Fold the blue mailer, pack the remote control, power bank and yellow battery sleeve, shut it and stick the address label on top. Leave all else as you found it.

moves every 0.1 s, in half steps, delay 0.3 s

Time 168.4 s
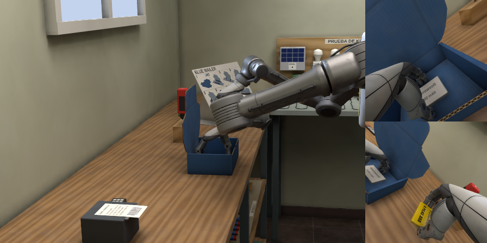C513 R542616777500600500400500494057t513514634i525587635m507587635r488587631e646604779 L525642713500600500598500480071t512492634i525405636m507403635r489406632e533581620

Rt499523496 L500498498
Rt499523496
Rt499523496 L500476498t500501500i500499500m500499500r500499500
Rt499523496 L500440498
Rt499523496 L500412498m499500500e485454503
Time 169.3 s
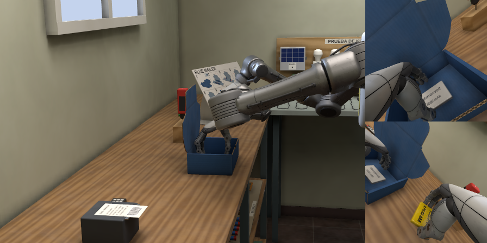C513 R542616777500600500400500494057t513514634i525587635m507587635r488587631e646604779 L525632713500600500598500480071t512492634i525405636m506405635r489405632e531576620

Rt499523496 L483472419500498500500t500499500i500499500m500501500r500503500
Rt499523496 L481488400t500494500i500502500m500501500e492488407
Rt499523496 L480492396t500499500i500501500e495484399
Rt499523496 L480492396t500498500i500501500m500501500e502482398
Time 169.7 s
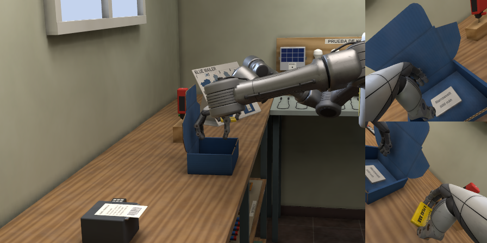C513 R543616778500600500400500494057t513514634i525587635m507587635r488587631e646604779 L525618709500600500598500480064t512489634i525408636m506409635r489408632e528568615

Rt499523496 L482494396t500502500i500501500e508484398
Rt499523496 L480494396e513478394
Rt499523496 L480494396
Rt499523496 L480492396498498500500
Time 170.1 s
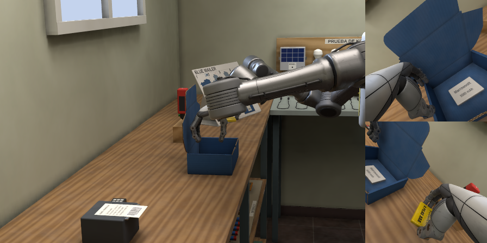C513 R542616777500600500400500494057t513514634i525587635m507587635r488587631e646604779 L520615690500600501598500481059t513485634i525410636m506410635r489410632e527565594

Rt499523496 L479492398
Rt499523496 L479494400
Rt499523496 L478494404
Rt499523496 L477496410e543462417
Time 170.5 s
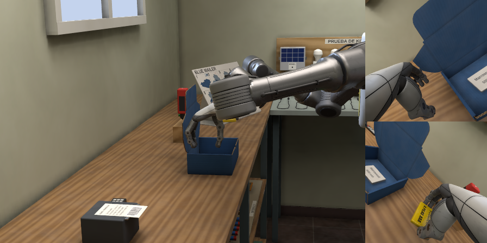C513 R542616777500600500400500494057t513514634i525587635m507587635r488587631e646604779 L516614669500600501598500481060t512487634i525410636m506411635r489410632e531560572

Rt499523496 L474496415500498500500e540458430
Rt499523496 L469498420
Rt498523496 L463502421
Rt498523496 L448502424
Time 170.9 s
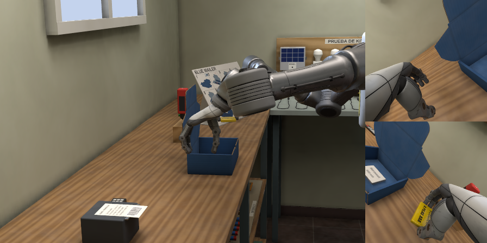C513 R542616777500600500400500494057t513514634i525587635m507587635r488587631e646604779 L511613647500600500598500482060t512487634i525410636m506411635r489410632e539554552

Rt498523496 L433508426500498500500
Rt498523496 L421514437
Rt498523496 L410518450
Rt498523496 L406522461500498502500
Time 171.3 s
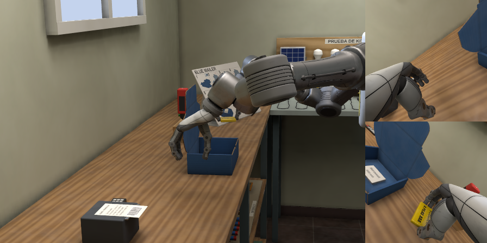C513 R542616777500600500400500494057t513514634i525587635m507587635r488587631e646604779 L502614631500600500598500482060t512487634i525410636m506411635r489410632e548546540

Rt498523496 L407524465e484516517
Rt498523496 L410528468500498502500e477518522
Rt498523496 L412528468500498502500
Rt498523496 L415532467
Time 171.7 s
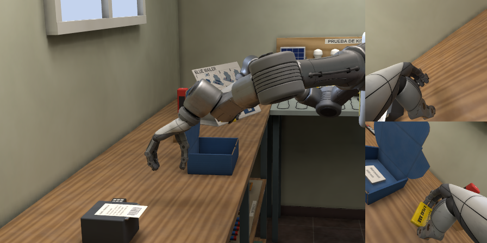C513 R542616777500600500400500494057t513514634i525587635m507587635r488587631e646604779 L484618619501600500599499483060t512487634i525410636m506411635r489410632e550545537

Rt498523496 L413534466500498502500
Rt498523496 L413536466
Rt498523496 L412536468500498502500
Rt498523496 L433528477
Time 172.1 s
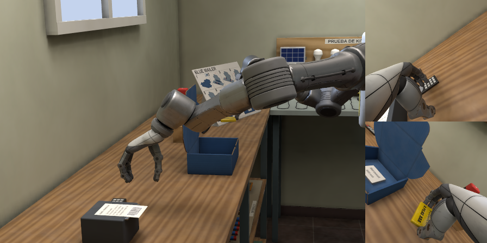C513 R542616777500600500400500494057t513514634i525587635m507587635r488587631e646604779 L466624612501600500599499484060t512487634i525410636m506411635r489410632e547549542

Rt498523496 L467514489
Rt498523496
Rt498523496 L504496503500498502500
Rt498523496
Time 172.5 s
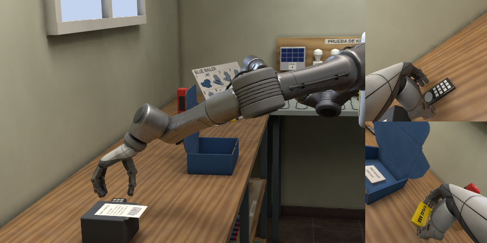C513 R542616777500600500400500494057t513514634i525587635m507587635r488587631e646604779 L449631605501600500599499485060t512487634i525410636m506411635r489410632e542555549

Rt498523496
Rt498523496 L501514504
Rt498523496 L499540506
Rt498523496 L499554506t501497500i500503500m500504500r500503500e489534524
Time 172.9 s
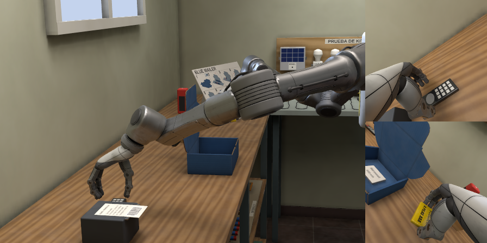C513 R542616777500600500400500494057t513514634i525587635m507587635r488587631e646604779 L447632605500600500599500486060t512487634i525410636m506411635r489410632e541556549

Rt498523496 L499550504t501493501i500507500m500507500r500507500e492530521
Rt498523496 L500532500t502490501i500510500m500510500r500510500
Rt498523496 Lt502489500i500511500m500511500r500511500
Rt498523496 Lt501495500i500506500m500505500r500505500
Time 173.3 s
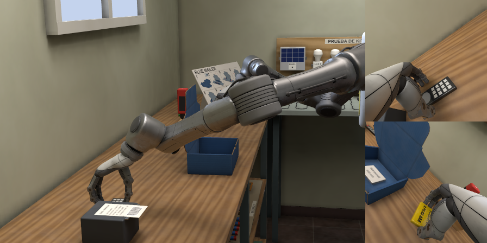C513 R542616777500600500400500494057t513514634i525587635m507587635r488587631e646604779 L447639606501600500599499486059t513487634i525411636m506411635r489410632e541560552

Rt498523496 Lt500500499i500506500r500505500
Rt498523496 Lt500496499i499503499m500502499r500501500
Rt498523496r501497500 L504500501t501487497i499508498m500504498r500502499
Rt498523496 Lt502479495i499511497m500506498r500503499
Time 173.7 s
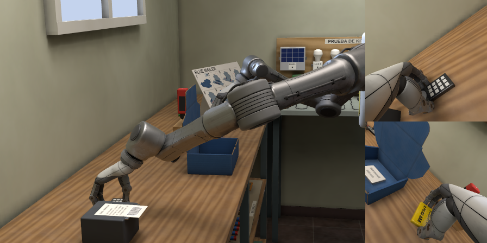C513 R542616777500600500400500494057t513514634i525587635m507587635r488587631e646604779 L446643606500600500599500486040t514477635i525421636m506422636r489422632e540562553

Rt498523496 Lt502478495i499512498m500506499
Rt498523496 Lt502479495m500507499
Rt498523496 Lt501479495
Rt498523496 Lt501480495i499512497m500507498
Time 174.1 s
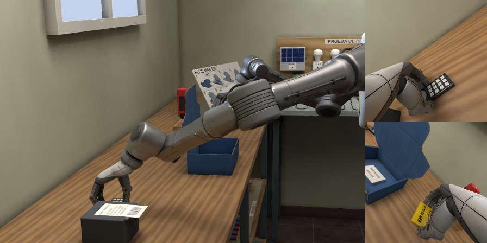C513 R542616777500600500400500494057t513514634i526587635m507587635r489587632e646604779 L446643606500600500599500486037t514476634i525423635m506422635r489423631e540562553

Rt498523496 Lt501480495
Rt498523496 Lt501479495
R504498501t498523496 Lt501479495
Rt498523496 Lt501479495
Rt498523496 Lt501479495
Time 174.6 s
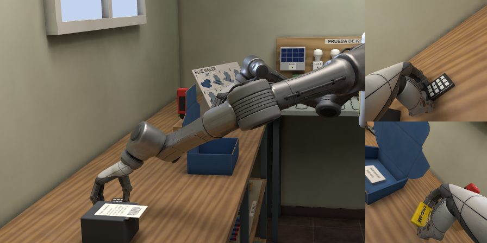C513 R542616777500600500400500494057t513514634i526587635m507587635r489587632e646604779 L446643606500600500599500486037t514476634i525423635m507423635r489423631e540562552

Rt498523496 Lt501479495
Rt498523496 Lt501479495
Rt498523496 L502496500t501479495
Rt498523496 L502480500t501479495
Rt498523496 L504460501t501479495i499511498
R504496501t498523496 L509434504t501479495
R504496501t498523496 L520424512t501479495
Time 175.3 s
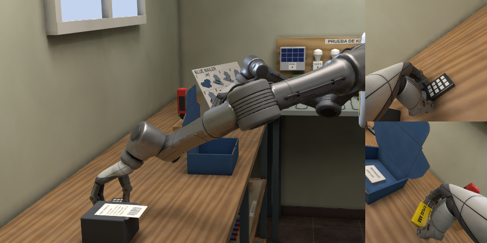C513 R542616777500600500400500494057t513514634i526587635m507587635r489587632e646604779 L446643606500600500599500486037t514476634i525423635m507423635r489423631e540562553

Rt498523496 L537434528t501479495
Rt498523496 L559456544500502500500t501479495
Rt498523496 L576474558t501479495e504486493
Rt498523496 L585484564t501479495e505492493
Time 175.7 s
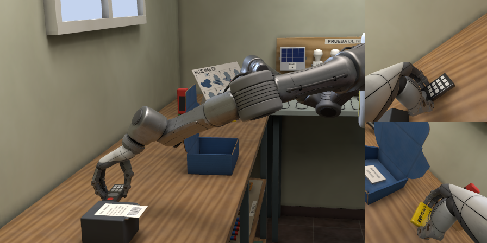C513 R543616777500600500400500494057t513514634i526587635m507587635r489587632e646604779 L449630607500600500599500486037t514476634i525423636m507423635r489423631e541556550

Rt498523496 L589488566t501479495e500498500
Rt498523496 L591488567t501479495
Rt498523496r500496499 L591486567500502498500t501479495
Rt498523496 L592486569t501479495
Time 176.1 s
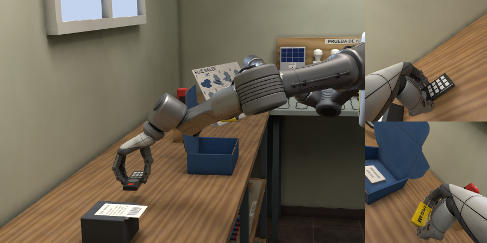C513 R542616777500600500400500494057t513514634i526587635m507587635r489587632e646604779 L464626619499600500599501485037t514476634i525423636m507423635r489423631e543552547

Rt498523496 L590488569t501479495
Rt498523496r500497500 L590488569500502500500t501479495e482514529
Rt498523496 L590488569t501479495e479516537
Rt498523496 L590488569t501479495e478522538
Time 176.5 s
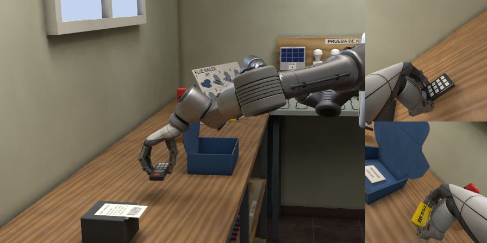C513 R542616777500600500400500494057t513514634i526587635m507587635r489587631e646604779 L479623631500600500599500485037t514476634i525423636m507423635r489423631e543553547

Rt498523496 L590488569500502498500t500479495e474524550
Rt498523496 L588488568t500479495
Rt498523496 L580488569t500479495
Rt498523496 L572488571t500479495
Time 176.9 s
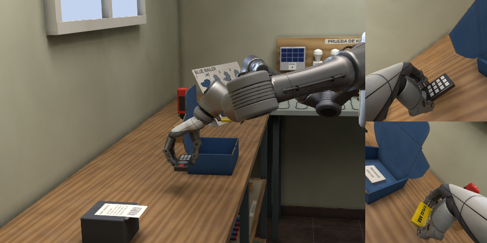C513 R543616777500600500400500494057t513514634i526587635m507587635r489587631e646604779 L500621646499600500599501484037t514476634i525423636m507423635r489423631e539557553

Rt498523496 L565490574t500479495
Rt498523496 L556492576500502500500t500479495e473522586
Rt498523496 L548492585t500479495e474518599
Rt498523496 L542492596500502500500t500479495e477518608
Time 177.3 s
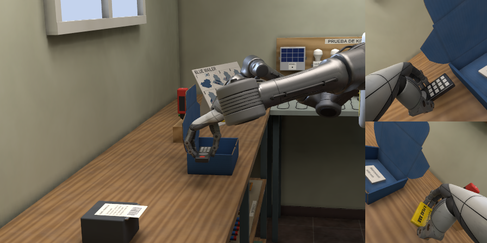C513 R543616777500600500400500494057t513514634i526587635m507587635r489587631e646604779 L515619661500600500599500483037t514476634i525423636m507423635r489423631e534562565

Rt498523496 L532492604t500479495e482518613
Rt498523496 L520494606500502498500t500479495e490514614
Rt498523496 L507494607t500479495e495506609
Rt498523496 L501494608500502500500t500479495
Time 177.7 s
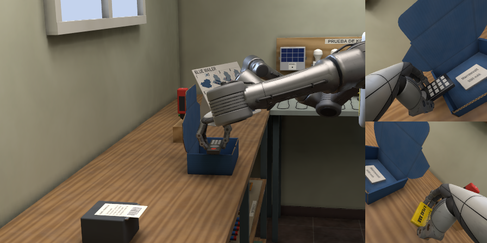C513 R543616777500600500400500494057t513514634i526587635m507587635r489587631e646604779 L524618679500600500598500482037t514476634i525423636m507423635r489423631e529567584

Rt498523496 L499494608t500479495
Rt498523496 L498494602502502502500t500479495
Rt498523496 L499496565t500479495
Rt498523496 Lt500480495
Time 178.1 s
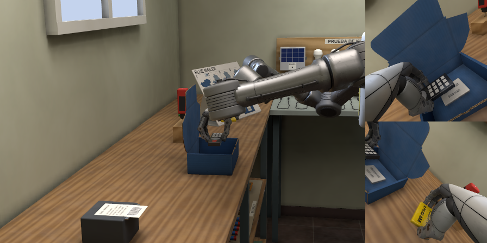C513 R543616778500600500400500494057t513514634i526587635m507587635r489587631e646604779 L526617698501600499598499482037t514476634i525423636m507423635r489423631e527568607

Rt498523496 Lt500480495
Rt498523496 Lt500479495
Rt498523496 Lt500479495
Rt498523496 Lt500479495
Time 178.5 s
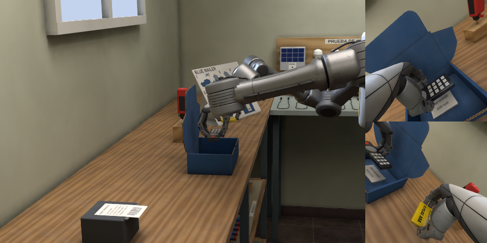C513 R543616778500600500400500494057t513514634i526587635m507587635r489587631e647604779 L525617713500600499598500481037t514476634i525423636m507423635r489423631e529569621

Rt498523496 L500516498t500480495
Rt498523496 L500548498t500480495e506524499
Rt498523496 L500574498t500480495e510536500
Rt498523496 L500586498t500480495e514544501
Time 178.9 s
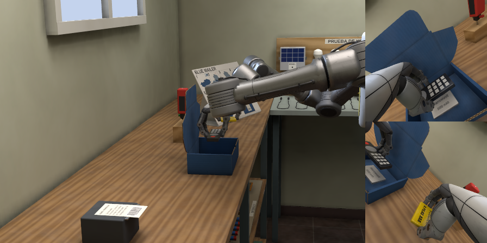C513 R543616778500600500400500494057t513514634i526587635m507587635r489587631e647604779 L525617713500600500598500481037t514476634i525423636m507423635r489423631e529569620

Rt498523496 L501576496t500480495e513542496
Rt498523496 L501554496t500480495e510530500
Rt498523496 L503530496t500490498i500505499m500503499r500502500
Rt498523496 L502512498t500499500i500501500m500501500r500500501
